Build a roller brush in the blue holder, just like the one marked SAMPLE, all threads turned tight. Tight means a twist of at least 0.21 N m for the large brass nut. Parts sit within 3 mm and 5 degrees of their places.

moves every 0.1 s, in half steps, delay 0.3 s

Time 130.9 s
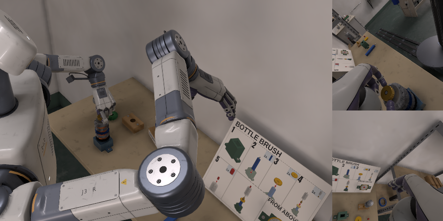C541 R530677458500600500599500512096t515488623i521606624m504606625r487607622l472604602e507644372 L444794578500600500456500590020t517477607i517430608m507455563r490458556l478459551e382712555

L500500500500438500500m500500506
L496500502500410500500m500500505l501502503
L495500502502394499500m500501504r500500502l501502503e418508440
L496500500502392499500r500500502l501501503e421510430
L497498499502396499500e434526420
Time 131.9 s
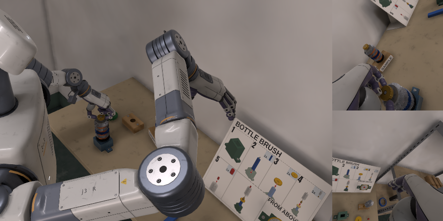C541 R530677458500600500599500512096t515488623i521606624m504606625r487607622l472604602e507644372 L444794578500600500401500490018t516476606i517430608m507457574r490459566l479461558e359719533

L499502498501396502500e580596390
L501500497501396502500e583572421
L501502497501394502500e571546464
L502502499501388502500e562530505
L502500499501384502500e561520538
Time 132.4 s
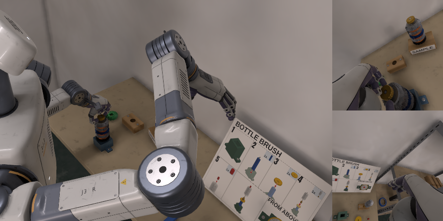C541 R530677458500600500599500512096t515488623i521606624m504606625r487607622l472604602e507644372 L443794578501600500456500410018t516476606i517430608m507457574r490459566l479461560e372748499

L503498501501384502500e575520550
L501498502501384502500e606528531
L502498499499384503500
L505500496499390503500e638522510
L505500498499394503500t500499500i500502499e636510511
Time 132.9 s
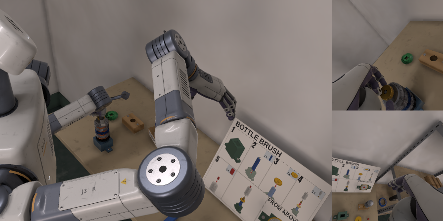C541 R530677458500600500599500512096t515488623i521606624m504606625r487607622l472604602e507644372 L443794577501600500545500411018t516476606i517430608m507457574r490459566l479461560e385753503

L504500498499420503500t501495500i501506500
L504500498498452501500e571498503
L499500498498478501500i500499500
Lt500502500i500501499
Lt500499499i500505498m500500499r500500499l500500499
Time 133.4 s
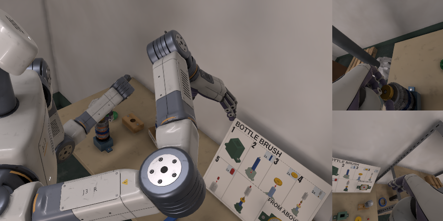C541 R530677458500600500599500512096t515488623i521606624m504606625r487607622l472604602e507644372 L444794577501600501598500478013t517473606i517433608m507457574r490459566l479461560e420757505

Lt500496498i501508497m500500497r500500497l501500497
Lt500493498i501508497
Lm500500497r500500497l501499497
L501498502501522502500t501493498i502508497m500500497r500500497l501500497
L501498502501558502500i501508497m500500497
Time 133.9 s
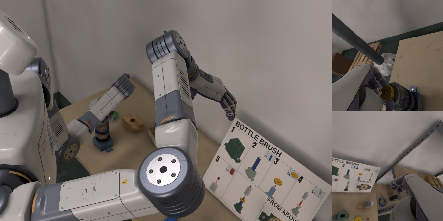C541 R530677458500600500599500512096t515488623i521606624m504606625r487607622l472604602e507644372 L444794577500600500598500482012t517473606i517435607m507457572r490459564l479461557e421757505

L498498501498588501500m500500497r500500497l500500498
L498500501498606501500m500500497r500500497l500500498e374494484
L496500502500612500500e350474503
L498500501499614498500m500500497r500499497l500499498
L499500503499616498500e349440526
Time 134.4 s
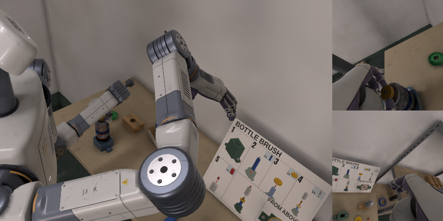C541 R530677458500600500599500512096t515488623i521606624m504606625r487607622l472604602e507644372 L444794577499600500580500440012t518472606i517435608m507457568r490460560l479461554e411758502

L502498504499616498500
L501498502499614498500m500499498r499499499l500499499e369402561
L501498502499614498500
L501500502499610498500
L502498504498606496500m500499500r500499499l500499500
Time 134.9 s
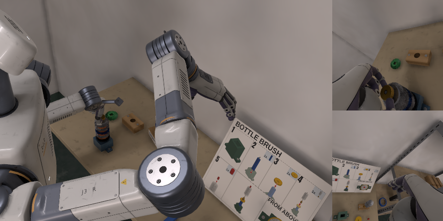C541 R530677458500600500599500512096t515488623i521606624m504606625r487607622l472604602e507644372 L443794578498600500478500402012t518472606i517435608m507456564r490459557l479460551e367741511

L502498504498592496500m500499500
L502498504499570498500r500499499e514366614
L502500504497552499500e522422569
L501500502498544501500t499495498e517466534
L501498502500544500500e514490518
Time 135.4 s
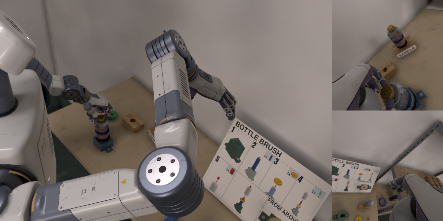C541 R530677458500600500599500512096t515488623i521606624m504606625r487607622l472604602e507644372 L443794578499600500411499454012t518472606i517435608m507455563r490457556l478458551e356704541

L501498502500548500500e509518500
L501500502500556500500e509556481
L504498500499566498500e515574474
L504498498499572498500e531562491
L502498499499588498500
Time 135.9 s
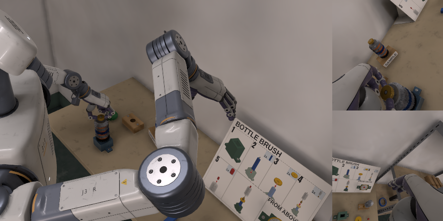C541 R530677458500600500599500512096t515488623i521606624m504606625r487607622l472604602e507644372 L444794579498600500400498495013t518472607i517435608m507455563r490457556l478458551e360705543

L502500499500602500500
L504500498500606500500
L502498499498600501500t500496498i501506498
L500498500499572503500t500498499i501502499
L500498500501540502500t500501500i500499500
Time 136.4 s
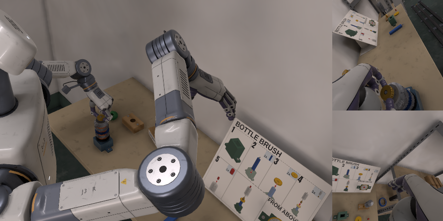C541 R530677458500600500599500512096t515488623i521606624m504606625r487607622l472604602e507644372 L444794578500600500421500562013t518472607i517435608m507455563r490457556l478458551e369714546

L499498498501516502500t499503500i499497500
Lt499505501i499496499
L498500501500502500500
Lt500502500m500501502r500501501l500501501
L500500500i500499500m500501505r500501502
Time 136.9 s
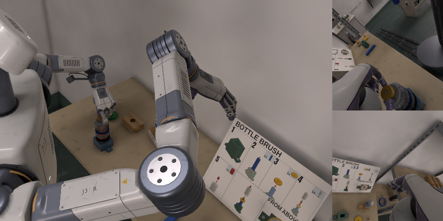C541 R530677458500600500599500512096t515488623i521606624m504606625r487607622l472604602e507644372 L444794578500600500456500590016t518474607i517432608m507455563r490457556l478458551e382712555

Lm500500506r500502506l501502505
L500500500500496500500m500500506r500501504l501501503e497494503
L500502500500466500500m500500506l501501506e475498487
L500500500500432500500m500501505r500502503
L496500500500406500500r500502503l500501504
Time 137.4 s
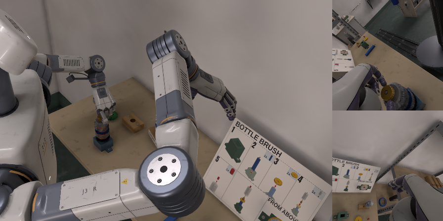C541 R530677458500600500599500512096t515488623i521606624m504606625r487607622l472604602e507644372 L444794578500600500457500590020t518477607i517429607m507455568r490459560l478460554e382712555

L496500502502392499500r500501503l500500502
L496500502502392499500l500500501e422514430
L498498501502398499500r500499501e436530421
L500498500502402499500r500499501e456560401
L500498500502404499500r500499501e482590381
